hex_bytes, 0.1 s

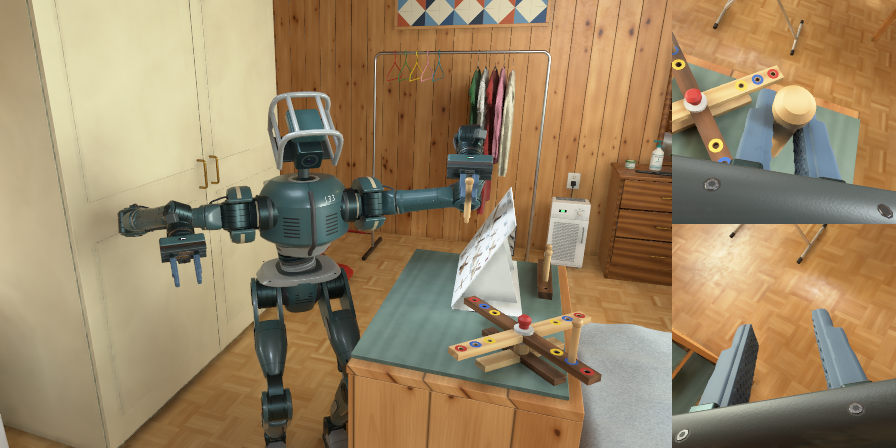R -366 521 1160, 29 58 -76, -94 0 -35, 41. L 321 331 1224, -18 57 -80, -97 0 22, 15. Base. Camera 1544, 0 31 95, 100 1 0

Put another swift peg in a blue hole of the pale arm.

8008008008008008009FE8207B69268357FF7E5FFF800800800
